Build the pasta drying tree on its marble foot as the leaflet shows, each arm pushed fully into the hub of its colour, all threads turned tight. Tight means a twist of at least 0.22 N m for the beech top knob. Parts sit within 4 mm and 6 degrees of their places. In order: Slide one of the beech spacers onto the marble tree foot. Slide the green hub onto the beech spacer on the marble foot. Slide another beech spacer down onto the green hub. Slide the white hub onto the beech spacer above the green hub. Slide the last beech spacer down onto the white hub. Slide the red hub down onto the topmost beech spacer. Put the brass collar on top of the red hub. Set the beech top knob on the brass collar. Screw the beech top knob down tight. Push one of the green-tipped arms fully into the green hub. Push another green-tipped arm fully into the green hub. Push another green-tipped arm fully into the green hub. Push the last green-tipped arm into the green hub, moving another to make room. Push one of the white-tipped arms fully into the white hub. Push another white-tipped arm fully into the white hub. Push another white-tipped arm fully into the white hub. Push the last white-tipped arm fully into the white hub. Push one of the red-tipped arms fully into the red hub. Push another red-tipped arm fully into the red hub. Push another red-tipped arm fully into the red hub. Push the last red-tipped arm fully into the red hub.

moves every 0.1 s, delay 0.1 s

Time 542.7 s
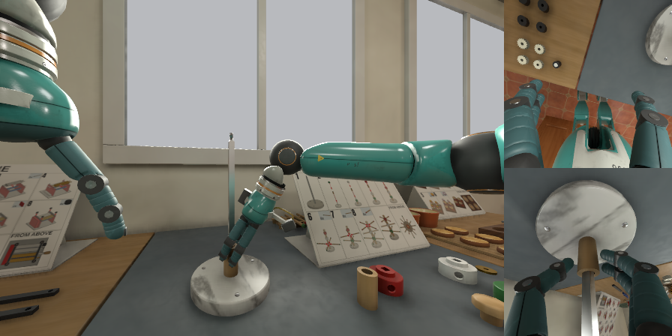C500 R490545346452587512476500403044t500468645i512528646m488530646e589499316 L446515288500600500586500551126t500575645i512426647m488426647e397464232 E469500

hold
hold
hold
R507495498t500491500i500509500m500509500
R515489496t500483500i500517500m500517500
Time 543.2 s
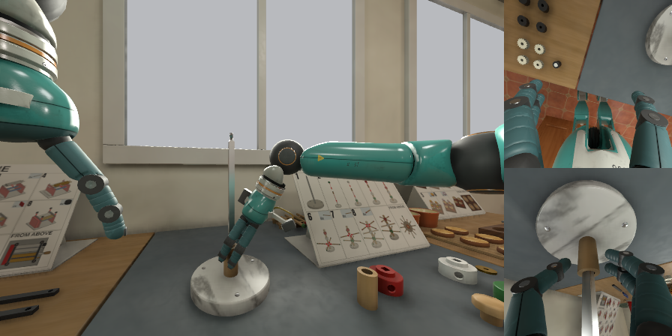C500 R490545346452587512476500403050t500466645i512533646m488533646e589499316 L446515288500600500586500551126t500575645i512426647m488426647e397464232 E469500

R523484494t500483500i500518500m500518500
R529481494499500500500i500512500m500512500
R539483494497500499500t500495500
R548488495495500499500
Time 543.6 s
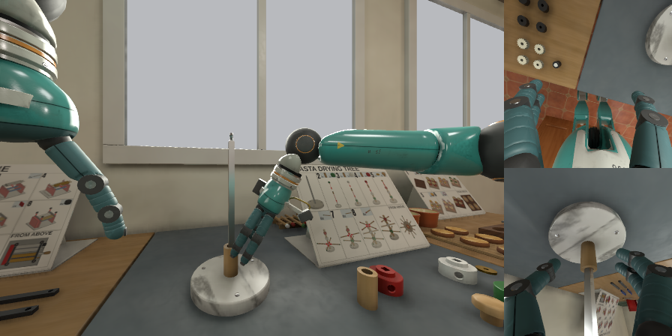C500 R500539343452587512475500403084t500449645i512550647m488550647e598493313 L446515288501600500586500551126t500575645i512426647m488426647e397464232 E469500

R553494497493500499500
R555500498492499499500
R556503499492499499500
R556505498493500499500
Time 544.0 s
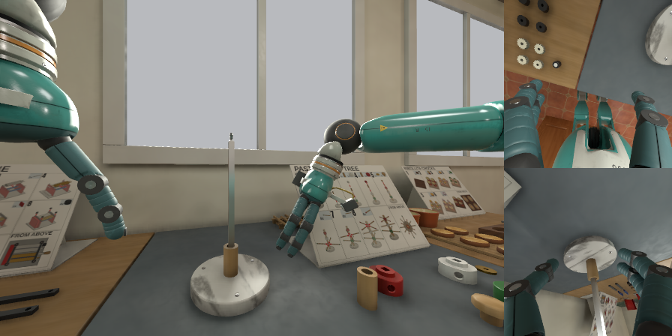C500 R522536341454589504476491403087t500447645i512552647m488552647e614483303 L446515288501600500586500551126t500575645i512426647m488426647e397464232 E469500

R556505498494500499500
R556505497495500498500
R556505497495501499500
R556505496496501499500
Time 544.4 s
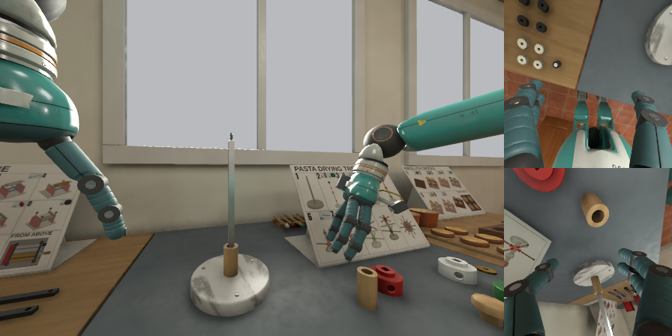C500 R547538340455589495476483405088t500447645i512552647m488552647e624469291 L446515288501600500586500551126t500575645i512426647m488426647e397464232 E469500

R556504495498501499500
R556503494499501499500e496466483
R556502494500501500500
R555501493501502500500
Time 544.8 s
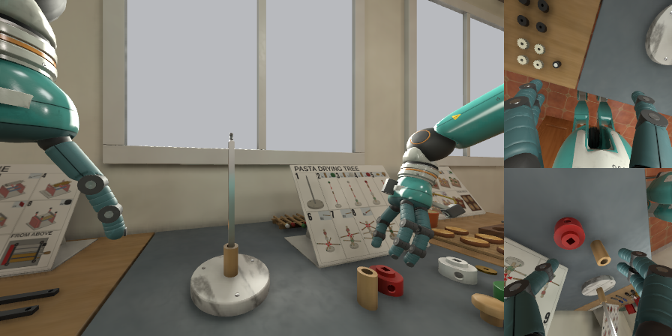C500 R572540338456590493473480406088t500447645i512552647m488552647e624451282 L446515288501600500586500551126t500575645i512426647m488426647e397464232 E469500

R556502491502502500500
R556500491503502500500
R555499490505503500500
R554498488507503500500
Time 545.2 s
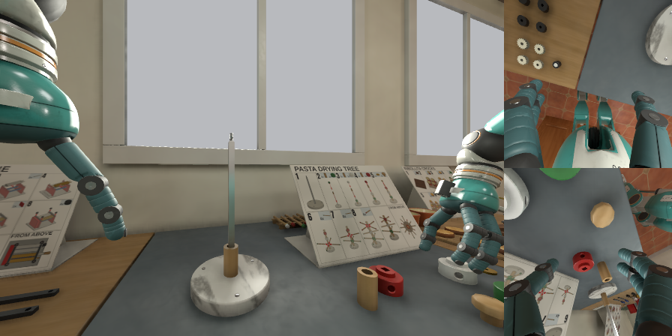C500 R597540334455589497470482406088t500447645i512552647m488552647e623443276 L446516288501600500586500551126t500575645i512426647m488426647e397464232 E469500

R555498487508504501500
R552499486510504501500
R539503489509504501500
R525506493507503501500
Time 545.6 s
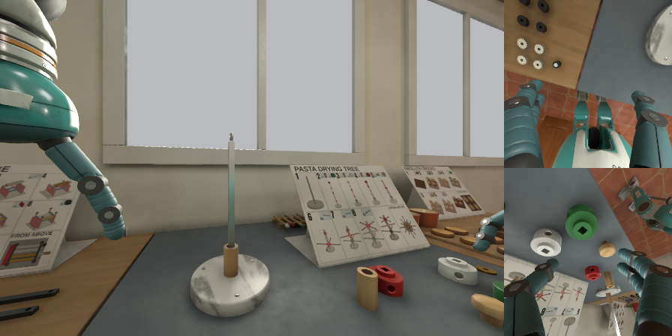C500 R621539329454588511465494407088t500447645i512552647m488552647e624440270 L446516288501600500586500551126t500575645i512426647m488426647e397464232 E469500

R512506496504502500500
R505503498
hold
R500500500500500500500
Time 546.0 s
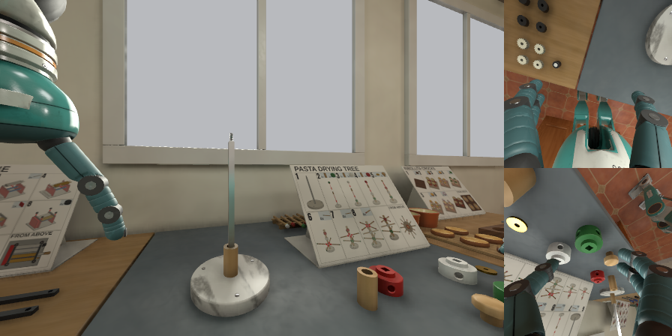C500 R628541327454587519462500408088t500447645i512552647m488552647e625441269 L446516288501600500586500551126t500575645i512426647m488426647e397464232 E469500

hold
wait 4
R497511501500495500500t500512500i500492500m500492500
R494523502500491500500t500515500i500488500m500488500
R492526504500491501500i500488500m500488500
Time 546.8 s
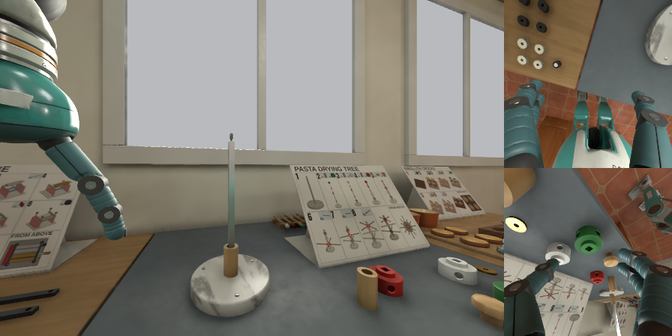C500 R628543327454587518464500407084t500450645i512551647m488551647e626442270 L446516288500600500586500551126t500575645i512426647m488426647e397464232 E469500

R493523503500492500500t500505500i500488500m500488500
R494520501i500488500m500488500
R495516501t500504500i500495500m500495500
R497512501i500495500m500495500
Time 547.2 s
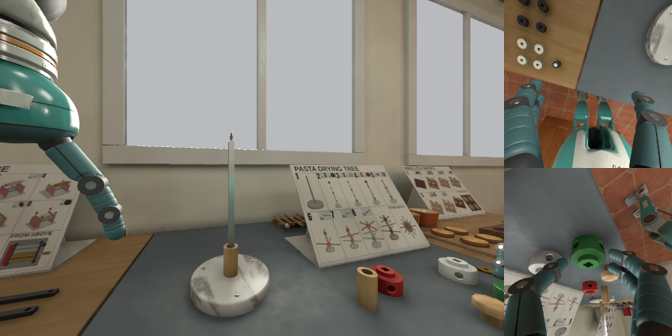C500 R624553328452587512475500403057t500461645i512535647m488535647e628450275 L446516288500600500586500551126t500575645i512426647m488426647e397464232 E469500

R498509501t500505500m500499500
Ri500496499m500495499
Rt500514498i500489498m500488498
Rt500522494i500482496m500481496
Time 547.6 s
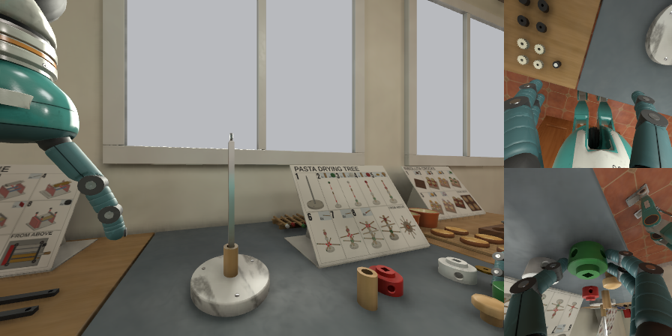C500 R624557329452587512475500403051t500464646i512532646m488533647e628452277 L446516288500600500586500551126t500575645i512426647m488426647e397464232 E469500

Rt500524493i500481495m500480495
Rt500525493i500480495m500479495
hold
Rt500524493i500481495
Rm500480495
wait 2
R502493499t500523494i500482496
R504485499
R507476499
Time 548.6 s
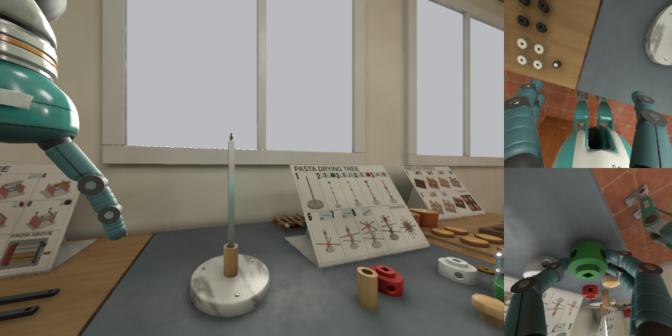C500 R624555328452587512475500403049t500465645i512531646m488532647e628451276 L446516288500600500586500551126t500575645i512426647m488426647e397464232 E469500

R508470498
R508465499499499501500i500486497
R503463501496499502500t500520495i500489498
R484463508490498503500t500519495i500490498m500481496
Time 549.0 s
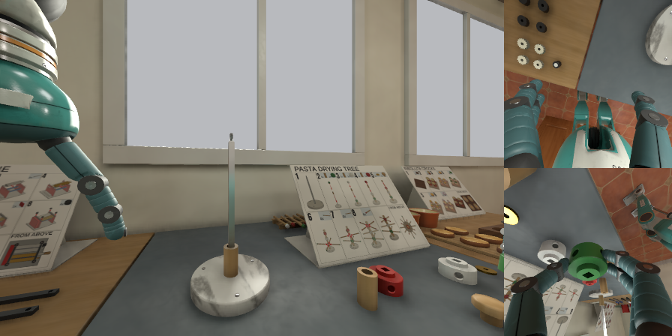C500 R627541328451587511476499403047t500466645i512527646m488533647e626444272 L446516288500600500586500551126t500575645i512426647m488426647e397464232 E469500

R465465515484497504500t500518496i500491498m500482496
R455470518483497505500t500517496i500492498m500483496
R451473517484497504500t500516496
R450474515487497504500i500493498
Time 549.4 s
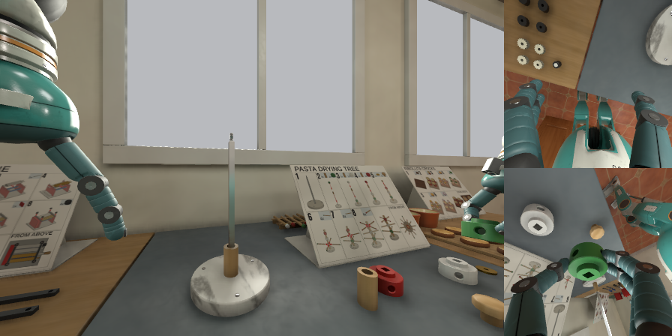C500 R611526333446584490480476405047t500466645i512528646m488533647e625444274 L446516288500600500586500551126t500575645i512426647m488426647e397464232 E469500

R449474514489498503500
R448473513491499502500
R448473511493500502500
R449473510495500502500
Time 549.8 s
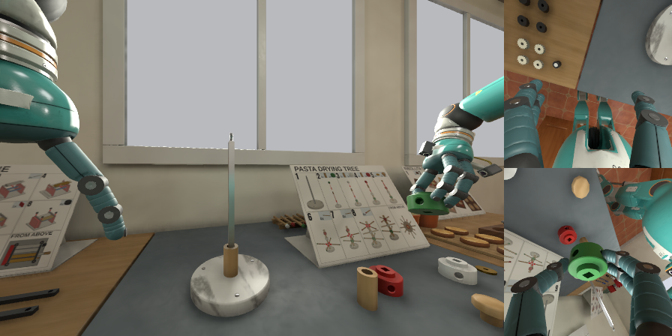C500 R589515339444579475484460410047t500466645i512528646m488533647e625450280 L446516288500600500586500551126t500575645i512426647m488426647e397464232 E469500

R449472509497500501500
R449471508498500501500
R449471507499501501500e493524522
R449471507500502500500e488520524
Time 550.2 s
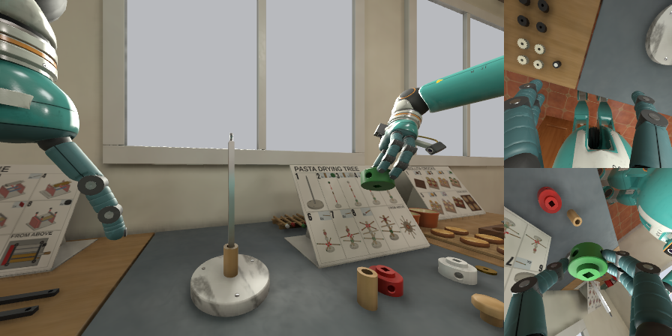C500 R566502343443577472484456411047t500466645i512528646m488533647e624459287 L446516288500600500586500551126t500575645i512426647m488426647e397464232 E469500

R449470506501502499500e482517527 Le500499500
R449469504502502499500
R449469504504502499500
R450468503506502498500
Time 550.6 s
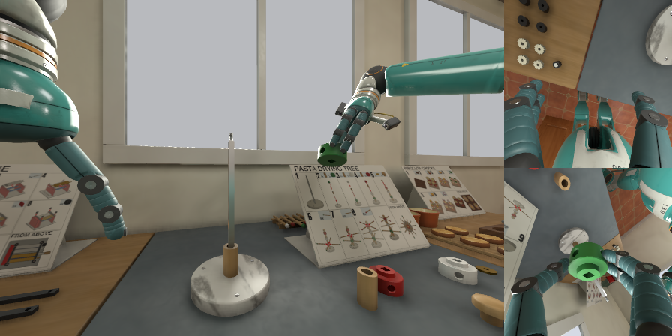C500 R544489345444579475481459411047t500466645i512528646m488533647e617467299 L446515288500600500586500551126t500575645i512426647m488426647e397463232 E469500

R450469502506503498500
R450469501507504498500
R450469500509504497500
R449469499511504497500
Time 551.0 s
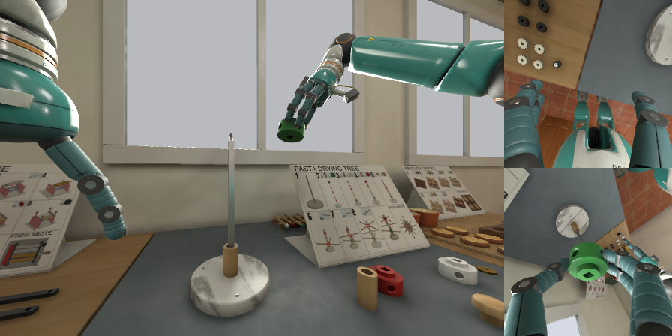C500 R522475346446583486475469408047t500466645i512528646m488533647e602467310 L446515288500600500586500551126t500575645i512426647m488426647e397463232 E469500

R448470498512505497500
R447475497513505497500
R448481496515505497500
R463495496512505497500
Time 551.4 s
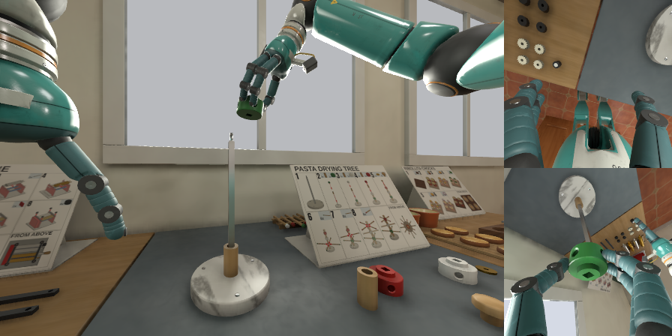C500 R498463346451587506467488406047t500466645i512528646m488533647e583460317 L446515288500600500586500551126t500575645i512426647m488426647e397463232 E469500

R480508497507503499500
R492511499504502500500
R497507500
hold
